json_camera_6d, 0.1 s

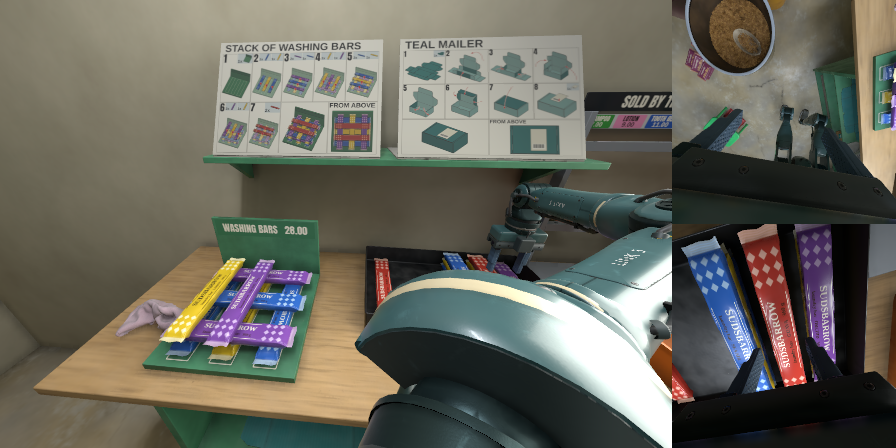R 469 120 625, 1 89 45, 99 5 -12, 59. L -454 155 17, 0 90 44, 57 -36 74, 110. Base. Head -55 26. Camera 507, 0 -90 -44
{"right": {"position": [0.469, 0.120, 0.625], "rotation": [0.127, -0.447, 0.886, 0.992, 0.047, -0.119], "gripper": 0.059}, "left": {"position": [-0.454, 0.155, 0.017], "rotation": [-0.819, -0.252, 0.515, 0.574, -0.360, 0.736], "gripper": 0.110}, "base": [0.000, 0.000, 0.000], "head": [-0.960, 0.455]}

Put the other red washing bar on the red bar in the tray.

{"right": {"position": [0.468, 0.129, 0.630], "rotation": [0.127, -0.446, 0.886, 0.992, 0.047, -0.119], "gripper": 0.059}, "left": {"position": [-0.454, 0.155, 0.017], "rotation": [-0.819, -0.252, 0.515, 0.574, -0.360, 0.736], "gripper": 0.110}, "base": [0.000, 0.000, 0.000], "head": [-0.959, 0.455]}
